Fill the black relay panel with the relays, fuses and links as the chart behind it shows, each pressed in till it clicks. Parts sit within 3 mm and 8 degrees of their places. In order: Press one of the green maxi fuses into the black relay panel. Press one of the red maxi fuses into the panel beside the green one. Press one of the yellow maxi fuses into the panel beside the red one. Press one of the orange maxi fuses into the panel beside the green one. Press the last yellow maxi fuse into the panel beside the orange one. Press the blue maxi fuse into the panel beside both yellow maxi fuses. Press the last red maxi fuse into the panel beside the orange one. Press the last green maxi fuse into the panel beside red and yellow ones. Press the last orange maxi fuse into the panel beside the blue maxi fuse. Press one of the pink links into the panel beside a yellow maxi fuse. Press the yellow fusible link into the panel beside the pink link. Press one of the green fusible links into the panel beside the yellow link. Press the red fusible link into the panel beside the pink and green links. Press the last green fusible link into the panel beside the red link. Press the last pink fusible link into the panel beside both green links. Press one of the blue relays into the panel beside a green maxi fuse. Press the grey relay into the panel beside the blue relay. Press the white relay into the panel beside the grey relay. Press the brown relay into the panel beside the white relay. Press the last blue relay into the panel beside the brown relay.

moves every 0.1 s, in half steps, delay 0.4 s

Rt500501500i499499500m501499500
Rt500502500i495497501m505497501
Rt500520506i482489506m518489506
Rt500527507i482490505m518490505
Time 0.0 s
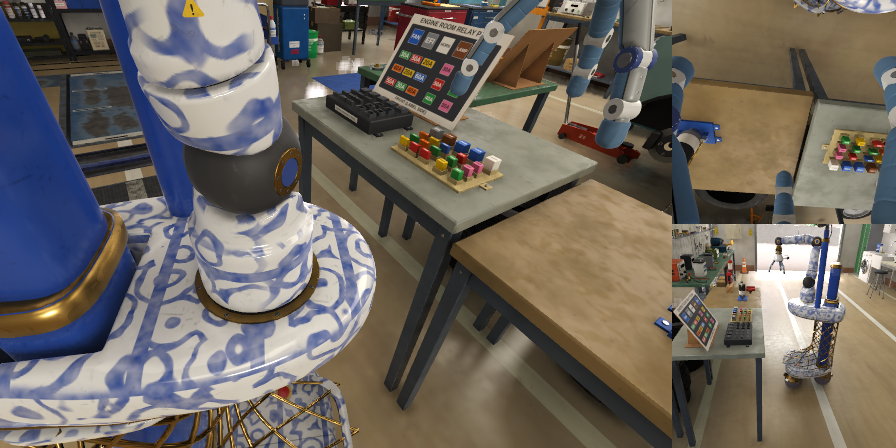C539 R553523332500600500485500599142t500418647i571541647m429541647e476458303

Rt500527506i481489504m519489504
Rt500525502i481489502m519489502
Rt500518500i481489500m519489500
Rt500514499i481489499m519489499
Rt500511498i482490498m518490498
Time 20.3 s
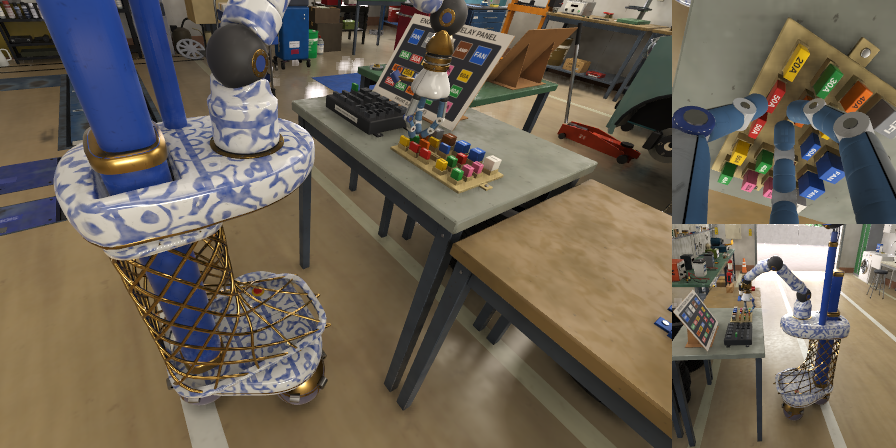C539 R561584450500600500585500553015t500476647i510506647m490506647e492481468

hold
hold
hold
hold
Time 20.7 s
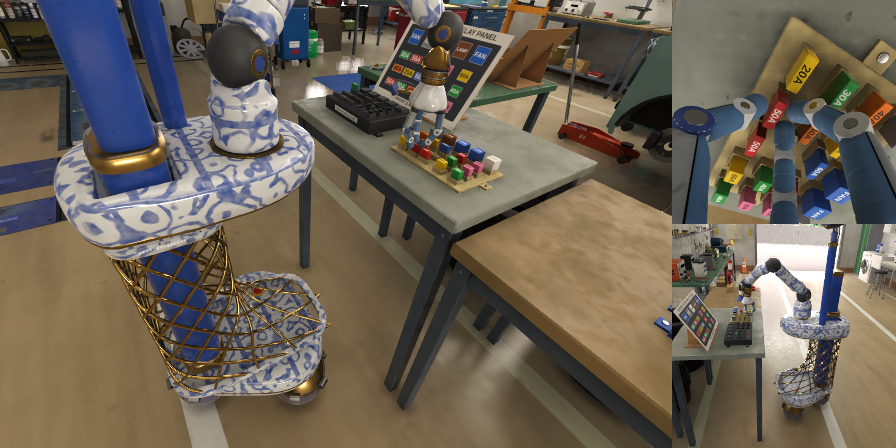C539 R561590450500600500585500553015t500476647i510506647m490506647e495484468

R502498499t500505499i497499500m502498500
Rt500507499i495498500m504497500
Rt500507499m504497500
Rt500506500i495497500m505497500
Rt500506497i493495495m508496495
Rt500516491i480488484m520488484
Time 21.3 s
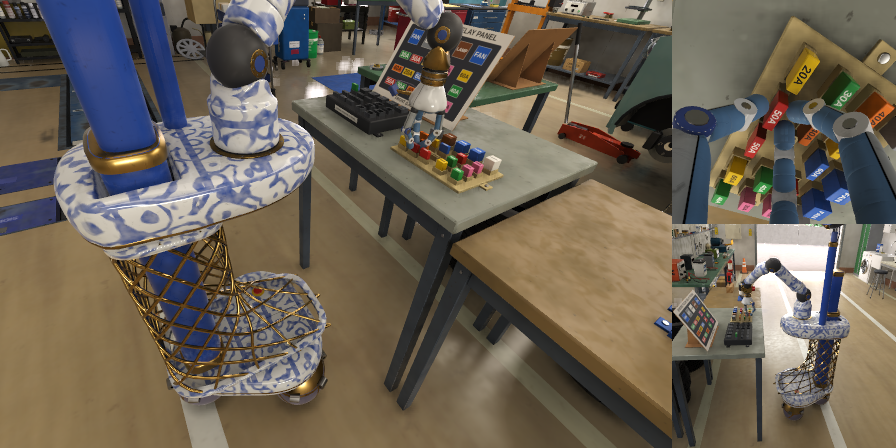C539 R561590449500600500585500553014t500477647i510505647m490506647e495484468

Rt500525484i470482471m530482471
Rt500527483i469482470m531482470
R502490499
R502476499i469482471
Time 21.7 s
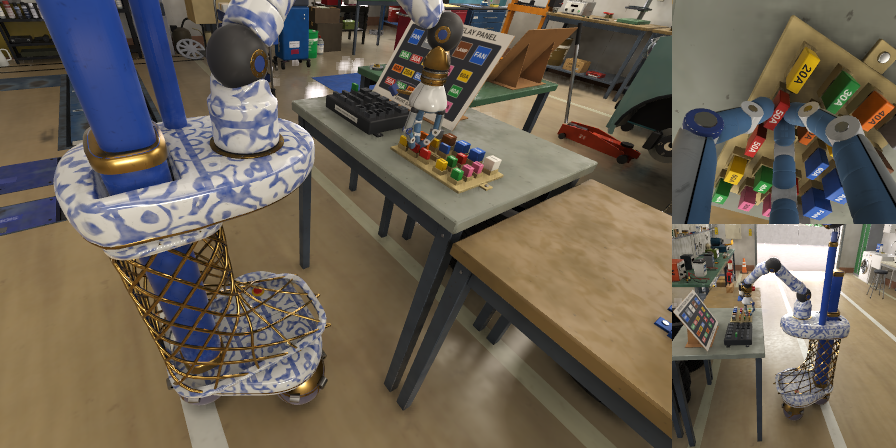C539 R561590449500600500585500553006t500482647i506504647m494504647e495484468

R500460500e482488497
R498446504e475484497
R493432519e465476496
R488426538
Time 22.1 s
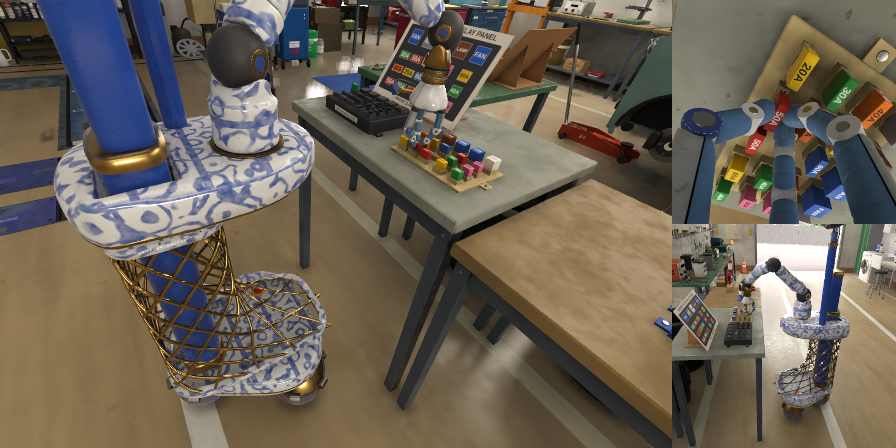C539 R561588449500600500585500553003t500484646i505503645m495503645e495484468

R477444566
R469468587
R465488596e454506528
R462498598e456512532
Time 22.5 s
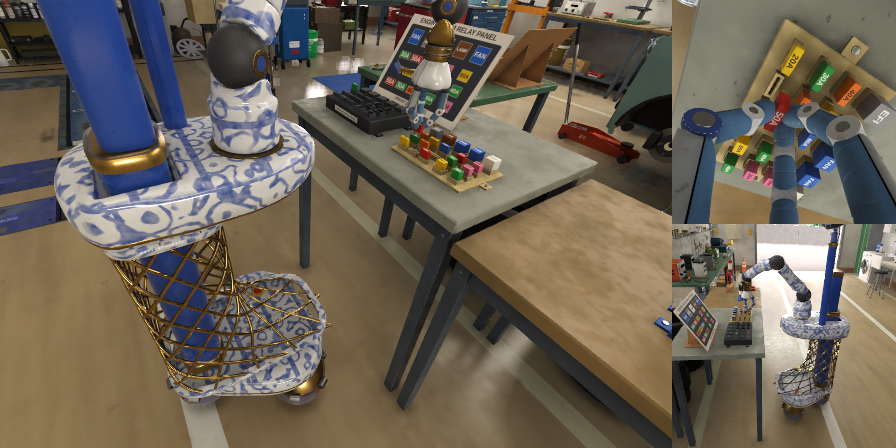C539 R560575452501600500585499553002t500484645i505503645m495503645e489480467

R461500601e459512530
R463500600e465514526
R463500600e469516526
R464500602e471518525
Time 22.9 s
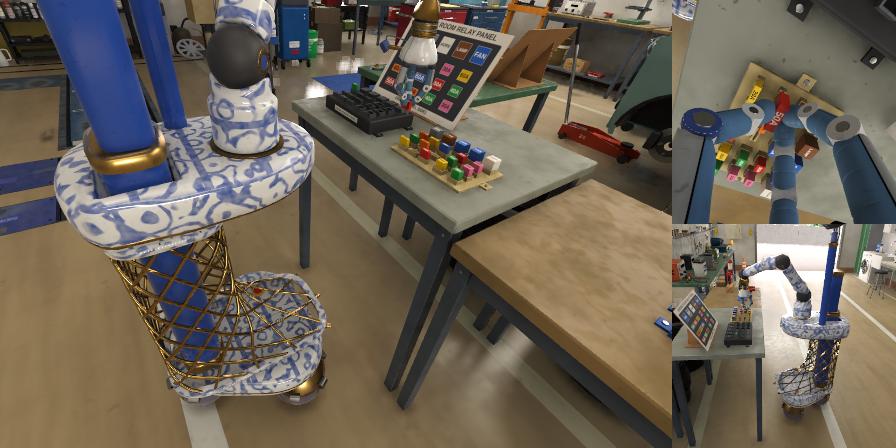C539 R553569471501600500585500553002t500484645i505503645m495503645e478477470

R465500599e473522526
R465500599e478524525
R465500599e481524526
R465500599e485528526
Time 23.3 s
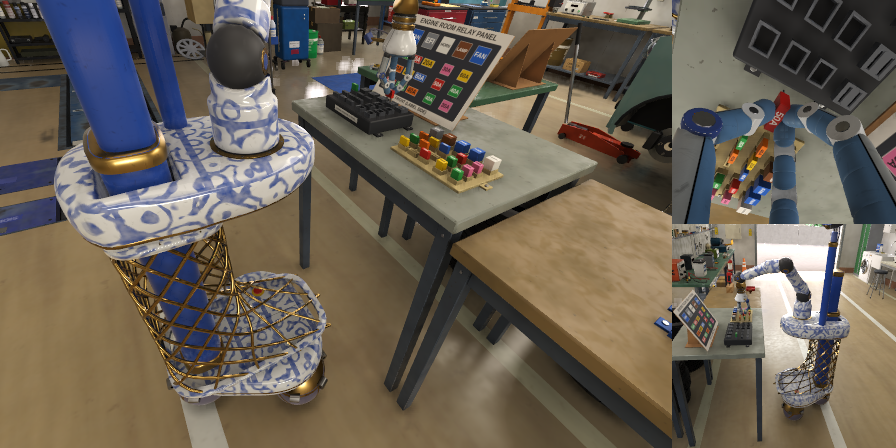C539 R544569493500600500585500553002t500484645i505503645m495503645e470481476

R466504594e490530525
R470510584e493530523
R477522566e496528521
R485530544e499526517
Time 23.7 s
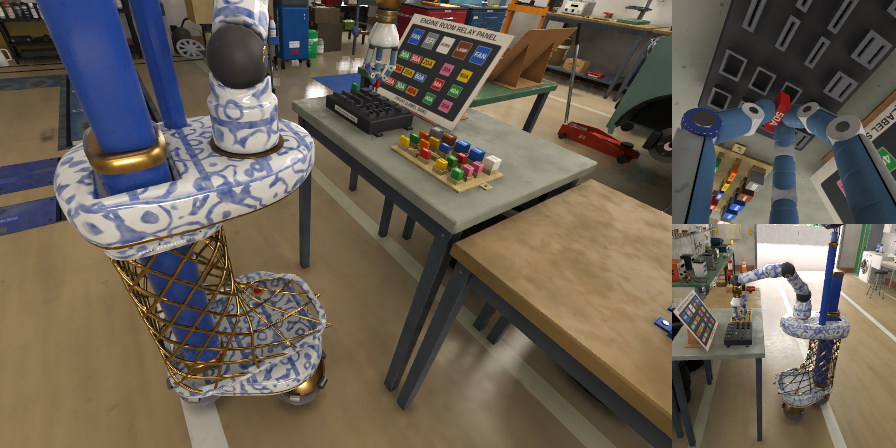C539 R536569515500600499585500553002t500484645i505503645m495503645e465486482

R493530523
R499526506
R499516498
hold
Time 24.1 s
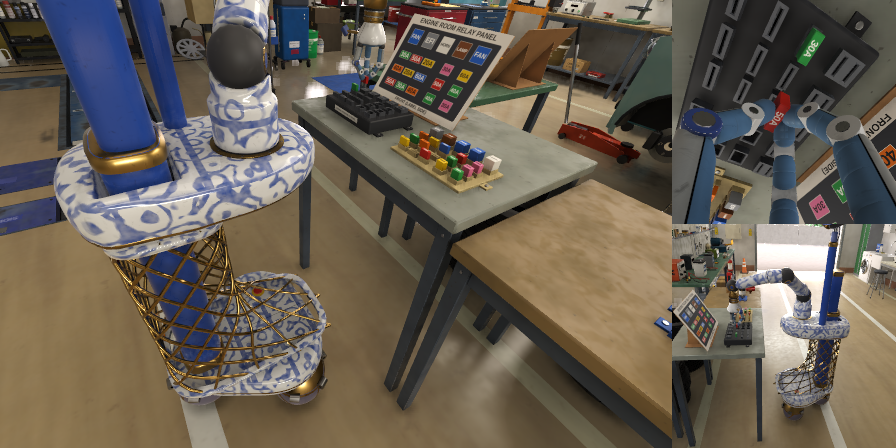C539 R529573531500600499584500554002t500484645i505503645m495503645e463493488

hold
hold
R502504499500502500500
R503510501
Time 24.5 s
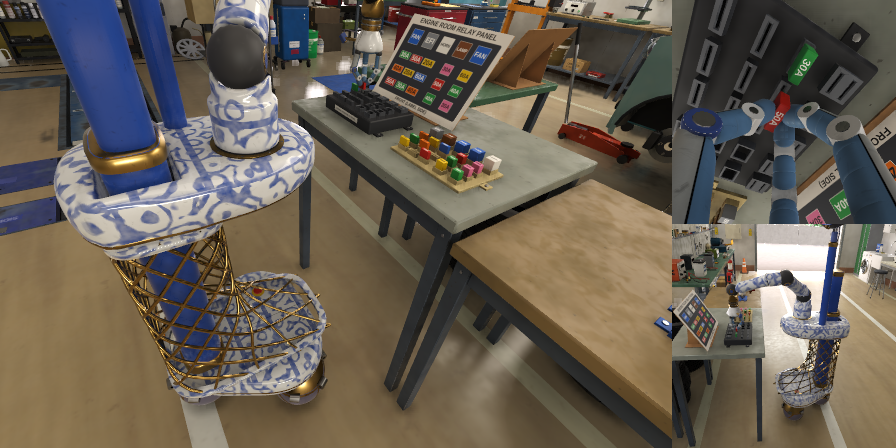C539 R529577533500600500585500553002t500484645i505503645m495503645e463496490

R503514501
R500516500
R500518500
R500522500
R500524500
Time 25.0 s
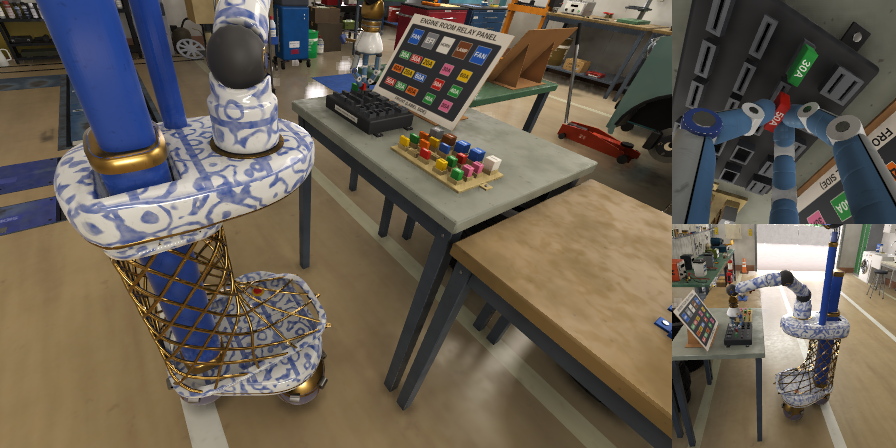C539 R529578533500600500585500553002t500484645i505503645m495503645e463497490

R500526500
R500522500
R500518500
R500510500
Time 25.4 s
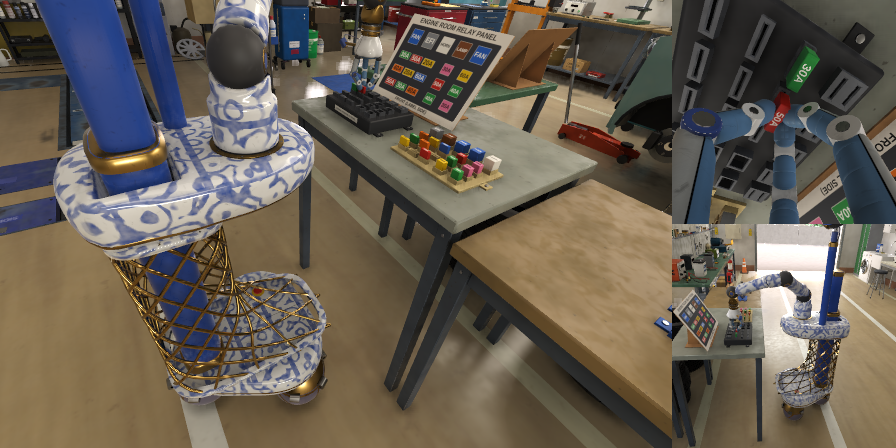C539 R529581533500600500585500553002t500484645i505503645m495503645e464498491

R502502499
R502500499
hold
hold
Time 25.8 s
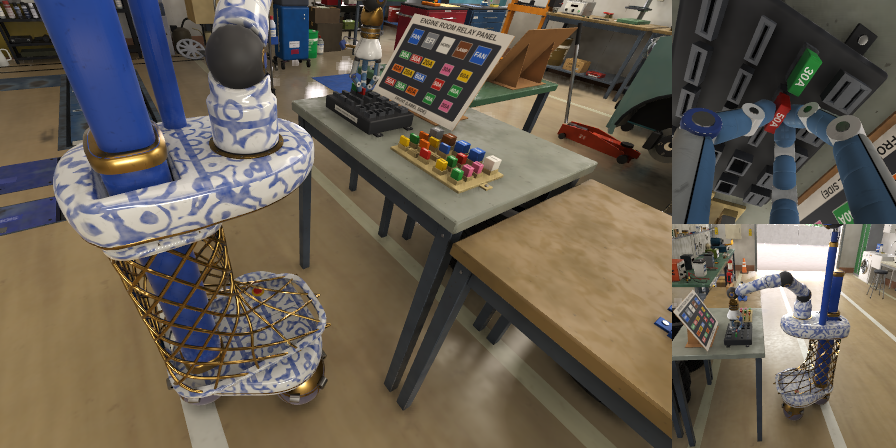C539 R529582533500600500585500553002t500485645i505503645m495503645e464498491

R503498501t500521489i474485478m525485479
R504496502t500515493i481488486m519489486
Rt500511496i486491491m514492491
Rt500509496i489494493m511494493
Rt500507497i491495495m508495495
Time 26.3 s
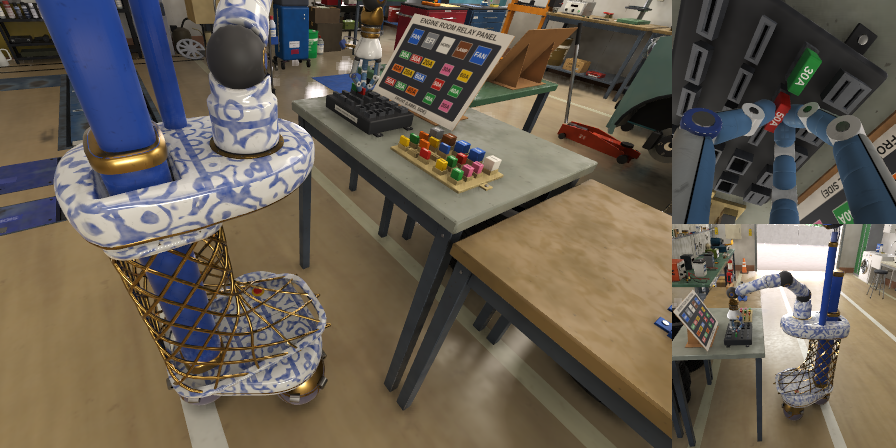C539 R529582533500600500585500553002t500484645i505503646m495503645e464498491

Rt500506497i493496496m507496496
Rt500499500i501501500m499500500
Rt500498500
Rm499501500
Rt500498500i501501500m499501500
hold
Rm499501500
Ri501501500
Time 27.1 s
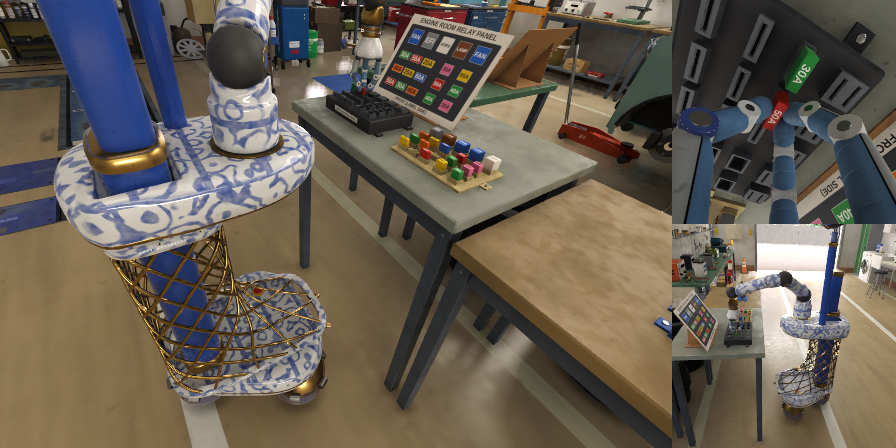C539 R529581533500600500585500553008t500480647i507504647m493504646e464498491

Rt500501500
Rm499501500
Ri501500500
Ri501500500
Rt500499500m499500500
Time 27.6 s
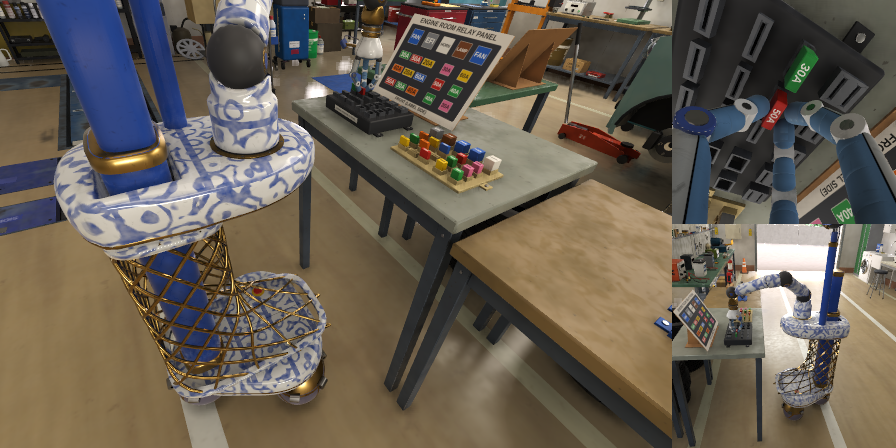C539 R529581533500600500585500553011t500478647i508505647m492505646e464498491

Rm499500500
R500496500
R499484498
R501472494
R508468479e496484490
R514470458e499480487
R521480438e500472481
R525488422e505470478
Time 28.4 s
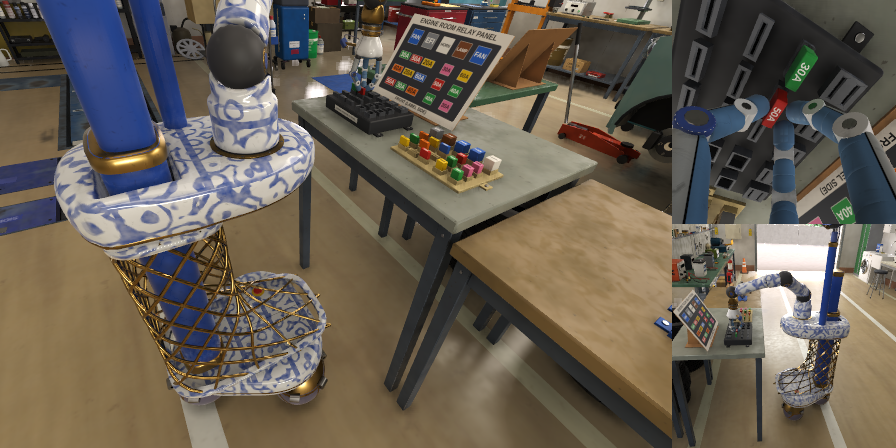C539 R529581533500600500585500553014t500478647i509505647m490506646e464497490

R528496412e509470476
R531500408e514472477
R531498408e517474478
R531498406e519478477
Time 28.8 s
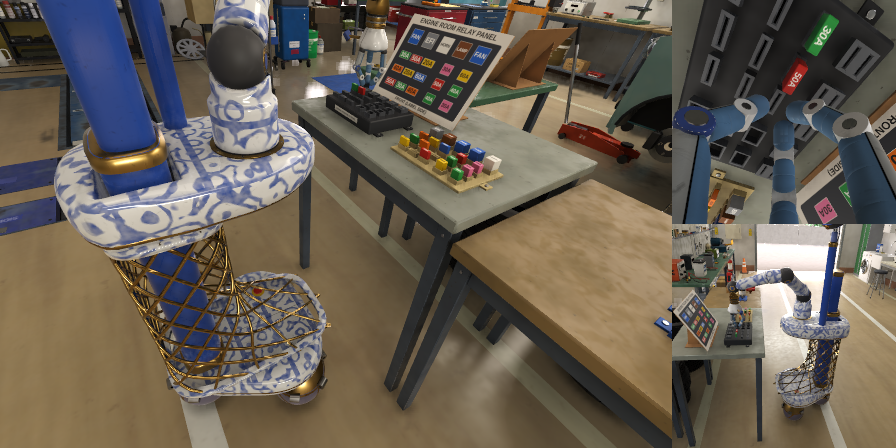C539 R532574525500600500585500553014t500478647i509505647m490506646e464492487

R530500407e521480477
R531500408e526482477
R532498410e529484478
R531500408e530486477
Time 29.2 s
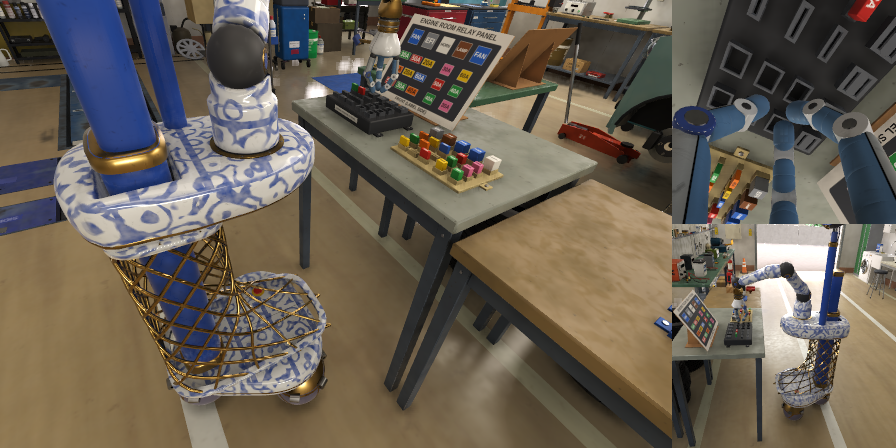C539 R539574506500600501585500553014t500478647i509505647m490506647e466485482

R531502408497498499500e531488478
R531504408e536492478
R527514418e538498481
R523528427e539504488
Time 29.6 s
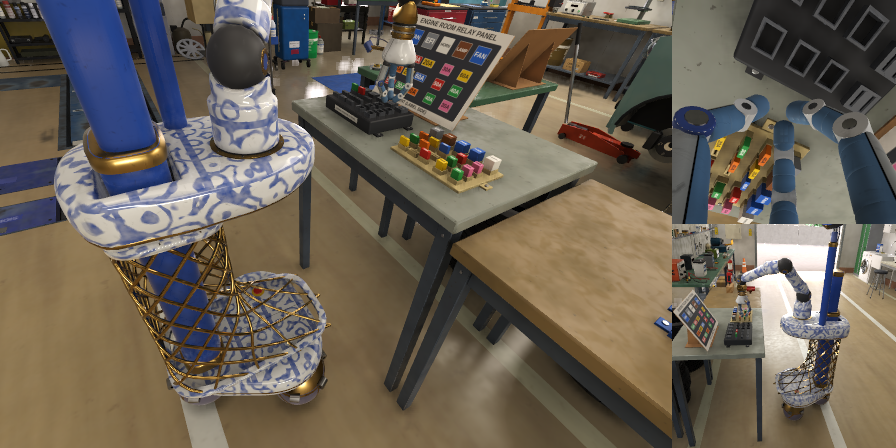C539 R545574488500600501585500553014t500478647i509505647m490506647e472481476

R517540447e536512497
R511546468e531516505
R503544486e521518508
R500540496
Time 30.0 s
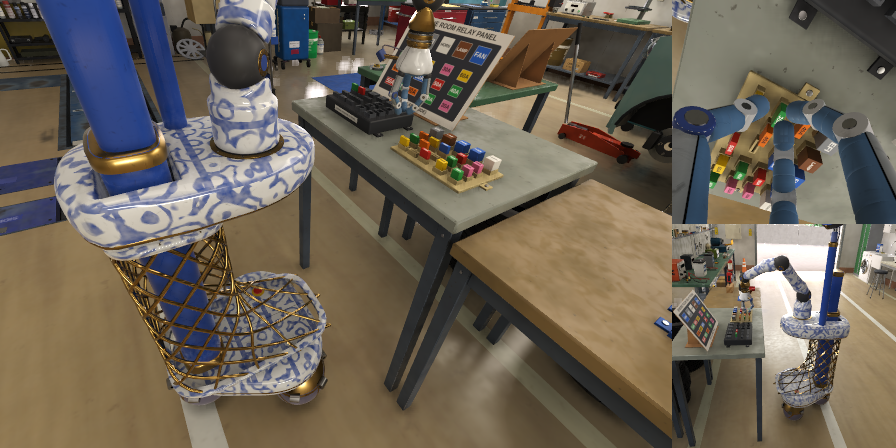C539 R553575466500600500585500553014t500478647i509505647m490506647e480479471

R500530500
R500522500
hold
R500502500
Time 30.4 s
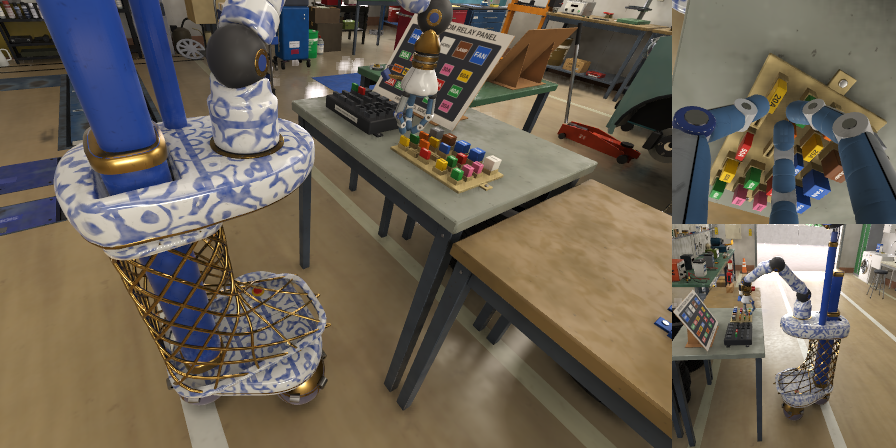C539 R556584458500600500585500553014t500478647i509505647m490506647e487482472

hold
hold
Rt500506500i496498500m504498500
R497500499
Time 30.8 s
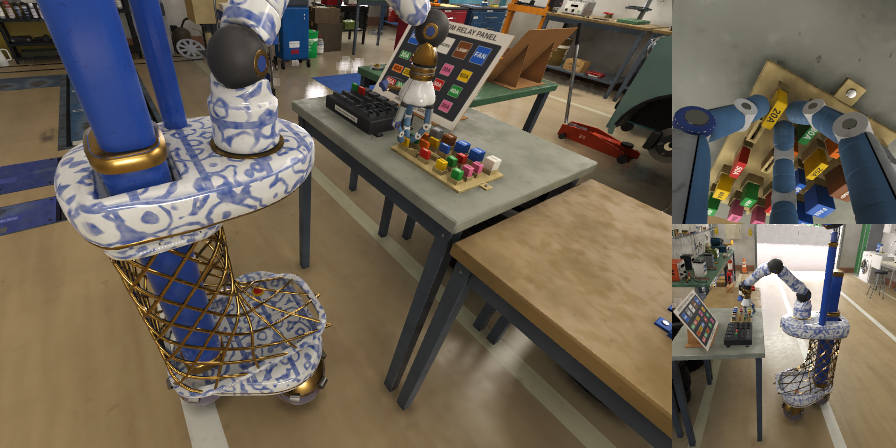C539 R556590458500600499585500553014t500478647i509505647m490506647e489484472

Rt500506500i495497500m504498500
Rt500502499i499499499
R499500498t500512494i487492491m513492491
Rt500522487i475485479m525485479
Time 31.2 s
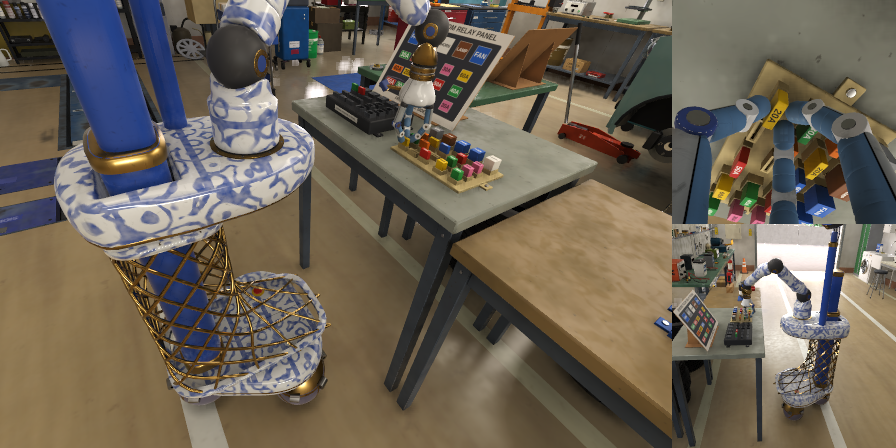C539 R556590458500600499585500553010t500480647i508505647m491505647e489484472

Rt500529482i468481469m532481469
R500498500t500527483m530482471
R500488500i469482471
R500476500
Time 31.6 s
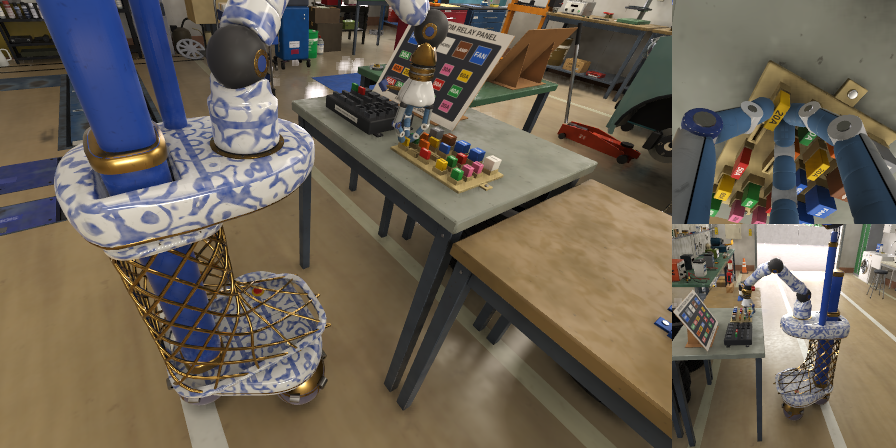C539 R555590458500600499585500553005t500483647i506504646m494504646e488484472

R500462500
R499450503
R497436514e470480493
R491432531e463482497
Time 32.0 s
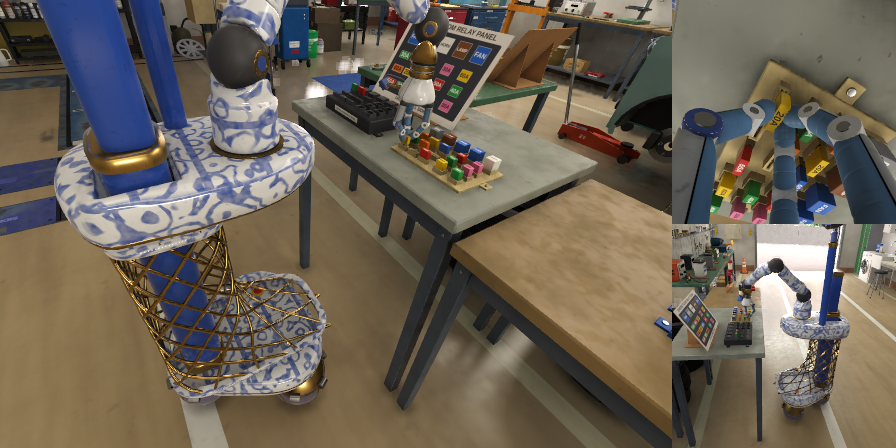C539 R555588458500600499585500553003t500484646i505504645m495504645e488483472

R485444556e460488503
R479464576e461496512
R473482589e464506522
R472494592e466512525
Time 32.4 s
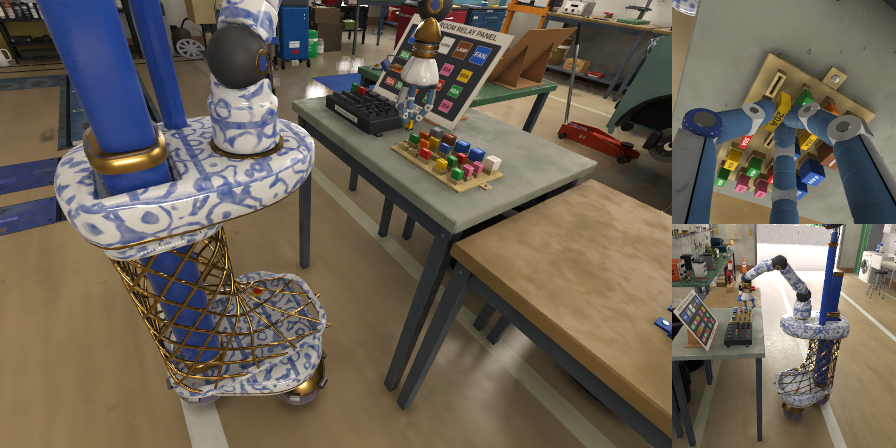C539 R555576460501600500585500553003t500484646i505504645m495504645e483479470

R473500594e471516525
R471502595503500501500e473518526
R471500595e475518525
R472500592e480520524
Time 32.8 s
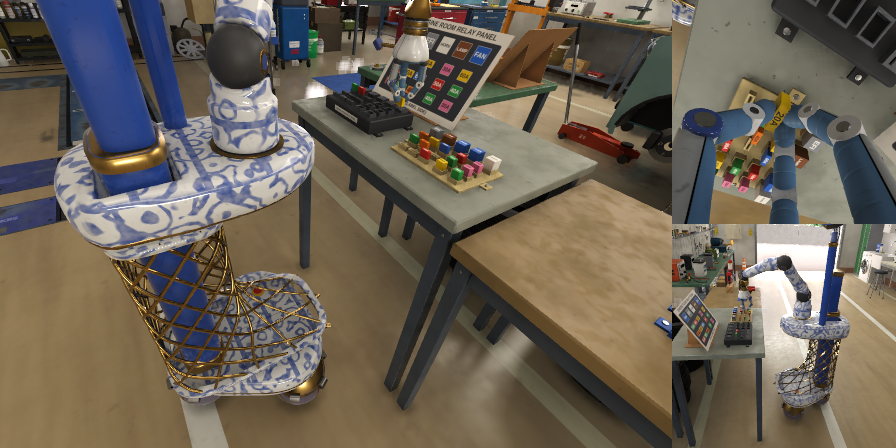C539 R550569474501600499585500553003t500484646i505504645m495504645e474478472

R474500591e482522525
R472502592e485524526
R475504586e489526523
R477510577
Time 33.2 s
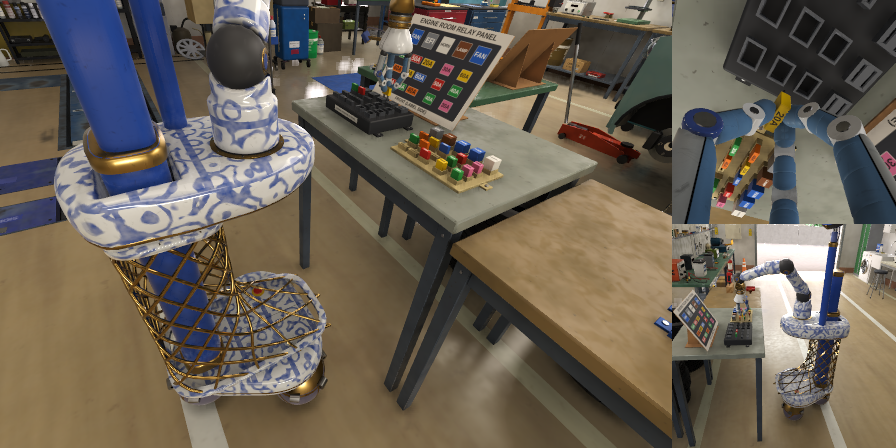C539 R543569497501600500585500553003t500484646i505504645m495504645e468482478

R481520561
R488528542
R495528522
R500526507502502499500
